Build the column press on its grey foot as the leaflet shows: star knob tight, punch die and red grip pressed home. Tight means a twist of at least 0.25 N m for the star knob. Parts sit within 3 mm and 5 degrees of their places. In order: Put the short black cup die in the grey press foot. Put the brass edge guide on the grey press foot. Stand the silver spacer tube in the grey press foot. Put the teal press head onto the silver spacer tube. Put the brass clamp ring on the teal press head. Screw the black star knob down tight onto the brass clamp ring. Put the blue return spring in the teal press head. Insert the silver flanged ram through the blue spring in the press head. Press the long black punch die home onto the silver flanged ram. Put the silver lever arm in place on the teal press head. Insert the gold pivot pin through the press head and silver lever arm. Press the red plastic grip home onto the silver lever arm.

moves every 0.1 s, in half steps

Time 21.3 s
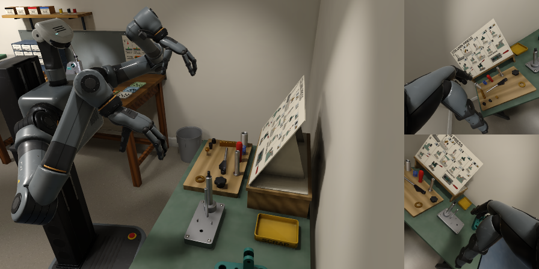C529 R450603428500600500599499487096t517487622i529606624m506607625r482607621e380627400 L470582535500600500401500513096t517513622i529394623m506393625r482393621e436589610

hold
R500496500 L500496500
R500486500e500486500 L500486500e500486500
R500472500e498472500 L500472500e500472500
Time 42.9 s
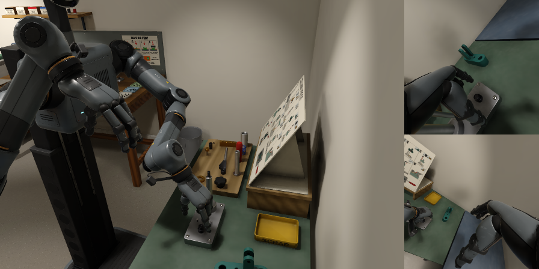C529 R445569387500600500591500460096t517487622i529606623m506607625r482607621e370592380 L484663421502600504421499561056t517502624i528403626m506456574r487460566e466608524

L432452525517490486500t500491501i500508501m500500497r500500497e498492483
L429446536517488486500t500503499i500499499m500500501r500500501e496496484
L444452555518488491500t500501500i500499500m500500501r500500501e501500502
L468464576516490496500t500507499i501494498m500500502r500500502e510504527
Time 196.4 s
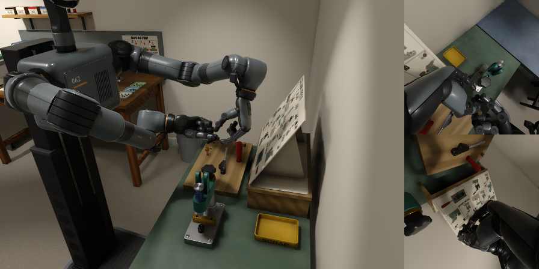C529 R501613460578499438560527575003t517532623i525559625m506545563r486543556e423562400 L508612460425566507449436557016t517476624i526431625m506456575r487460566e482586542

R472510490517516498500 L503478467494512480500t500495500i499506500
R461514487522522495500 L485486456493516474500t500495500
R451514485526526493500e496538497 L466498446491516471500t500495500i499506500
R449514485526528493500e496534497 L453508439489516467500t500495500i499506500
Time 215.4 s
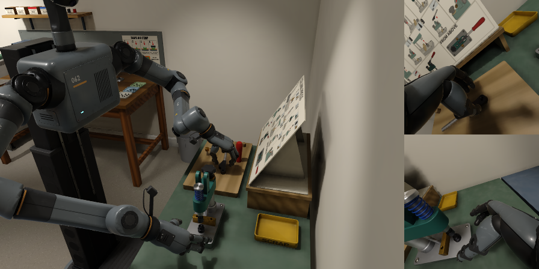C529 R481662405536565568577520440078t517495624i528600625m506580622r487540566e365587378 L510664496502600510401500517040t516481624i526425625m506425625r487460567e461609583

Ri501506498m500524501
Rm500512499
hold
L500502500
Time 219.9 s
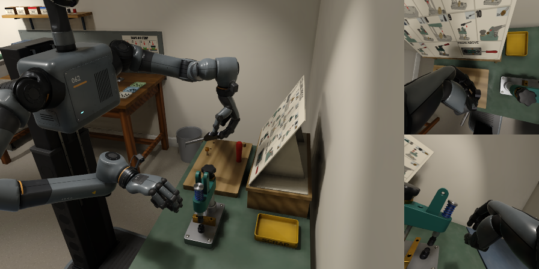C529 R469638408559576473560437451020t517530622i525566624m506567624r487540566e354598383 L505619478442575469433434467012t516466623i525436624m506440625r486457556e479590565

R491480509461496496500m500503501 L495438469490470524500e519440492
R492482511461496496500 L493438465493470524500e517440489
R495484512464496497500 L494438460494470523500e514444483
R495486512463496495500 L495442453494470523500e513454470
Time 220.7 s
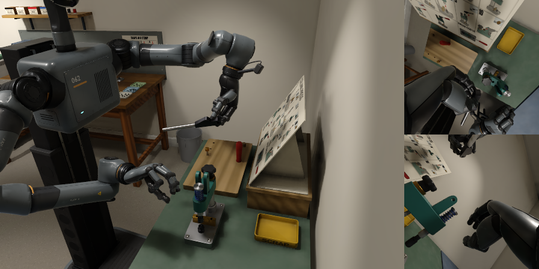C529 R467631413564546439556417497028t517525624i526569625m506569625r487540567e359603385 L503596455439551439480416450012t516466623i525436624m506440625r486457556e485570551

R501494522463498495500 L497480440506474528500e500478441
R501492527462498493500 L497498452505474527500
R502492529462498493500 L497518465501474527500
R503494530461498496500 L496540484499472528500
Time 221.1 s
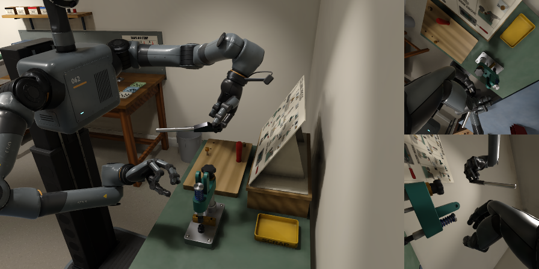C529 R468629418567527431553417519028t517525624i526569625m506569625r487540567e363606386 L503596445442542430504416446012t518466623i525436624m506440624r486457556e484569541

R505494534461498496500 L495556503496472527500
R505492538461496496500 L495560516495474525500
R507488542462496493500 L494554519495478521500
R509486545462496493500 L495538516494482514500
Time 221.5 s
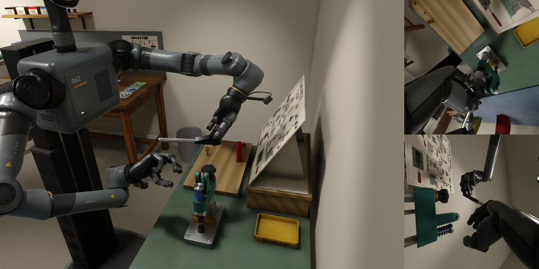C529 R469626427569500428549426546028t517525624i526569625m506569625r487540567e368609388 L502609447452530418531418452012t518466623i525436624m506440624r486457556e484579548

R509484547463496495500e533502507 L496522509496488509500
R511482551462494498500 L498510505498494505500
R514478556462494498500
R515474558461494496500 Lt504473489i499517494
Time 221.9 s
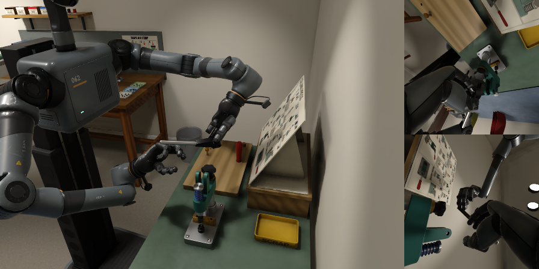C529 R472621439571478433545441567028t517525624i526569625m506569625r487540567e375610390 L501611448454527415535418454012t518466623i525436624m506440624r486457556e483581551

R518470559461494496500
R522468554464494497500
R526466545467494497500
R527468533469494496500
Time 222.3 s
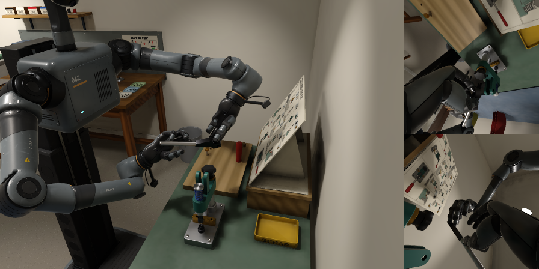C529 R477614449572462443541457581028t517525624i526569625m506569625r487540567e382609391 L501611448454527415535418454012t517466623i525436624m506440625r486457556e483581551

R525474521476496497500
R521480509484498500500
R514488501491498500500
R506494499
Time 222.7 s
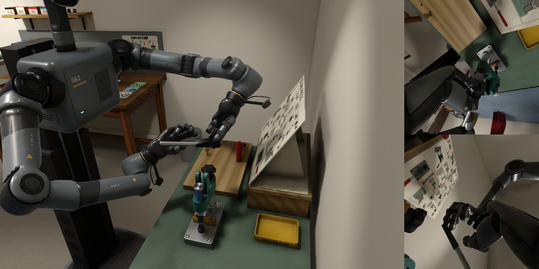C529 R482610452573453450539468587028t517525624i526569625m506569625r487540567e386607390 L501611448454527415535418454012t517466623i525436624m506440625r486457556e483581551

R502496499
hold
R500500500499500498500
hold
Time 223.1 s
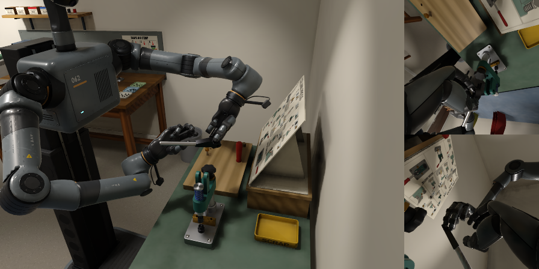C529 R482610452573453450539469587028t517525624i526569625m506569625r487540567e386606390 L501611448454527415535418454012t517466623i525436624m506440625r486457556e483581551

R498500501500500500500
hold
hold
R499500498500498500500
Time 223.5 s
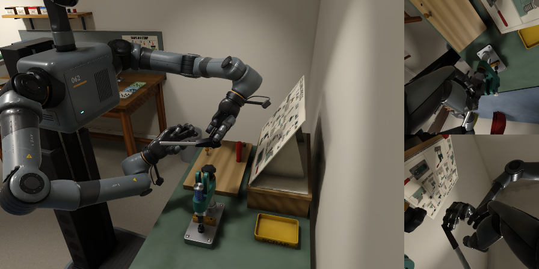C529 R482610452573453450539468587028t517525624i526569625m506569625r487540567e386606390 L501611448454527415535418454012t517466623i525436624m506440625r486457556e483581551

R500500496501494497500
R501502490502488495500
R501504486500482491500
R501504481501476488500
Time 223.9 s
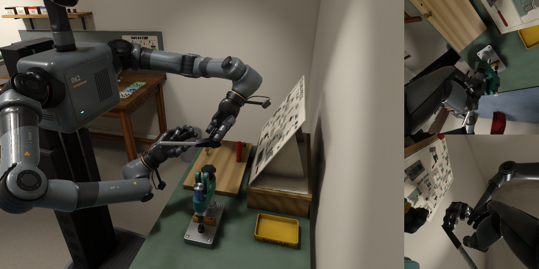C529 R482610450576449458528467590028t517525624i526569625m506569625r487540567e386603388 L501611448454527415535418454012t517466623i525436624m506440625r486457556e483581551

R503506476503470485500
R504506473503466485500
R504508473502466483500e521472493
R506506474502468483500
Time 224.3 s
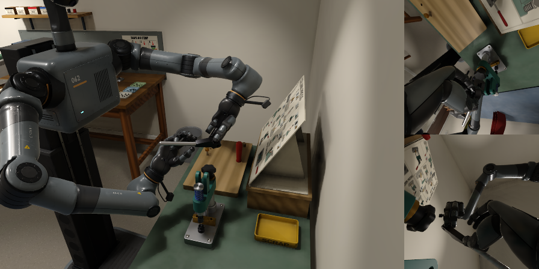C529 R483612444577441476500463593028t517525624i526569625m506569625r487540567e389597385 L501611448454527415535418454012t517466623i525436624m506440625r486457556e483581551

R507504476503470485500 Lt506474489m500514492
R509498479502474487500
R514494483501480490500
R517490489502488495500
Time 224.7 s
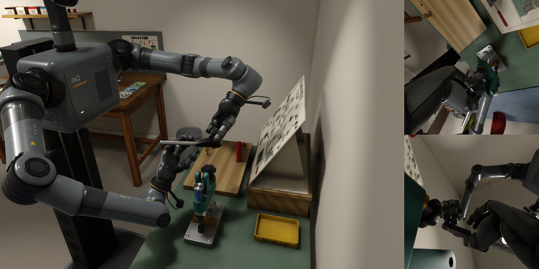C529 R485611441575435489481463591028t517525624i526569625m506569625r487540567e394595387 L501611448454527415535418454012t518467623i525436624m506440624r486457556e483581551

R516486496501494497500t500501500i500498500
R512488498t500506500i499494500m500495500
R508492498i499494500
R504494500i499493500m500495500
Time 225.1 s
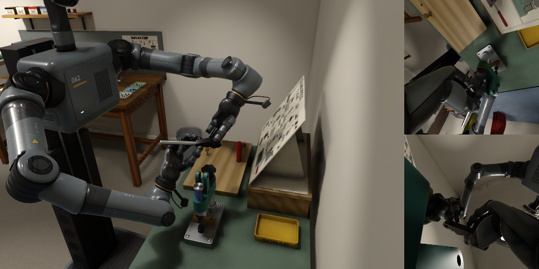C529 R488609440575434490479463590018t517530624i525564625m506565625r487540567e396594387 L501611448454527415535418454012t518467623i525436624m506440624r486457556e483581551

Rt500504500i499493500m500495500
R500498500t500504500i499493500m500495500
Rt500504500i499493499m500495500
Rt500499500i500498499m500495500
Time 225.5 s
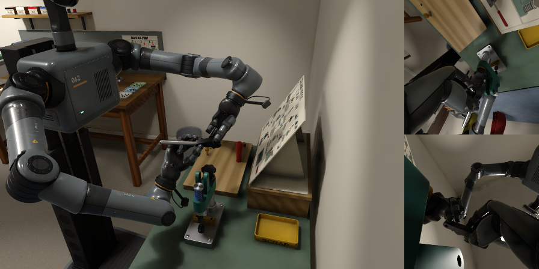C529 R488609440575434490479463590011t517531624i525559626m506559625r487540567e396594387 L501611448454527415535418454012t518467623i525436624m506440624r486457556e483581551

Rm500495500
Rt500509497i499493498m500497498r500500499
Rt502523493i499488496m500494496r500500497
Rt503533487i499483494m500489494
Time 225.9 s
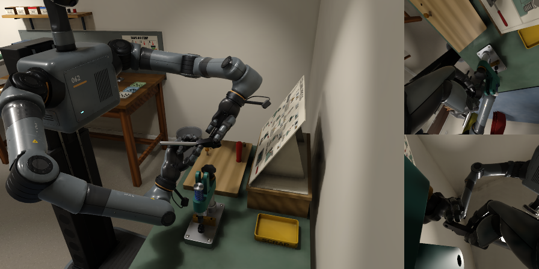C529 R488609440575434490479463590009t517532624i524557625m506558624r487540566e396594387 L501611448454527415535418454012t518467623i525436624m506440624r486457556e483581551

Rt504533486i499482492m500487493r500500497
Rr500500497
Rr500500497
Rr500500497
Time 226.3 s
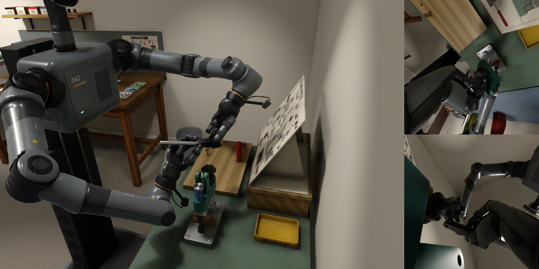C529 R488609440575434490479463590008t517533624i524558625m506558624r487540561e396594387 L501611448454527415535418454012t518467623i525436624m506440624r486457556e483581551

Rr500500497 Lt504474489m500513493
Lt503475490
Rr500501498 L500500500t502488496i499508497m500506497
Lt501500500i500499500m500499500
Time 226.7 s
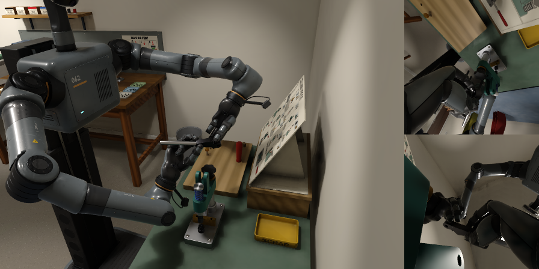C529 R488609440575434490479463590008t516533624i524557625m506558624r487540559e396594387 L501611448454527415535418454012t518467623i525436624m506440624r486457556e483581551

Lt501501500
Rr500501499 Lt500501500i500498500m500498500
Lt500502500m500497500
Lt500503500i500497500m500496500
Rr500501499 Lt500510500i501491500m500490500r500501504
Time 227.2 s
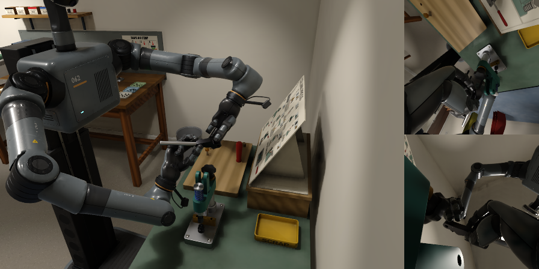C529 R488609440575434490479463590008t516533624i524557625m506558624r487542557e396594387 L502611448454527415536418455019t518470623i525433624m506437624r486457556e483581551

L498500501t499510500m500490500r500502506
Li500495500r500502507
Li500500501r500501505
Li500501500r500500504
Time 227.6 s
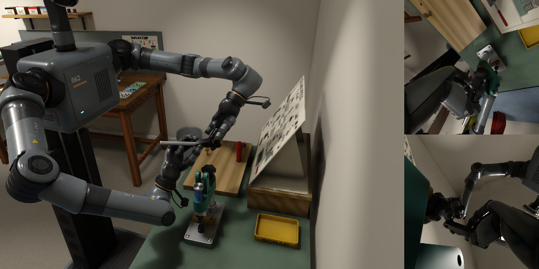C529 R488609440575434490479463590008t516533624i524557625m506558624r486543557e396594387 L501611448454527415536418455037t517480623i526425625m506427624r487460564e483581551

Lr500500503
hold
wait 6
L502498508
R500498500501500502500 L507496517
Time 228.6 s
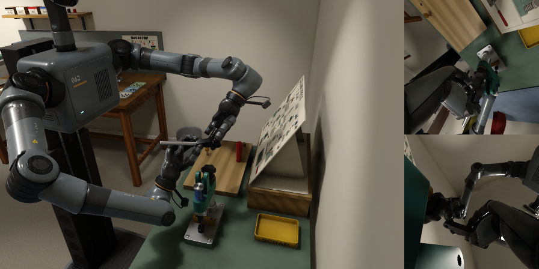C529 R488609440575434490479463590008t516533624i524557625m506558624r486543557e396594387 L501611448454527415536418455037t517480623i526426624m506427624r487460567e483581552

R500496500505502504500 L511494533498504496500
R499494503510504510500 L514496551498508492500t500498500i500502500m500502500
R499490503516508517500 L513500575495514487500t500497500i500501500m500501500
R498488505522510520500 L510506590491518484500t501487498i500506499m500506499r500500498
